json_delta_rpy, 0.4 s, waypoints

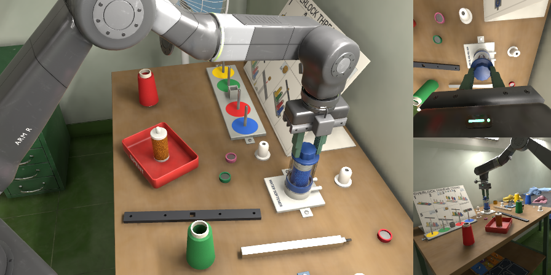R 648 -354 142, 1 0 -100, 77 -63 0, 36. Base. Camera 75 -550 703, 57 46 -68, 63 -78 -1

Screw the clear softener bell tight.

{"arm": {"position": {"x": 1.0, "y": -0.3, "z": -0.1}, "rotation": {"roll": -0.1, "pitch": 0.2, "yaw": -51.7}, "grip": 0.24}, "base": {"forward": 0.1, "left": -0.1, "turn_left": 0.0}}
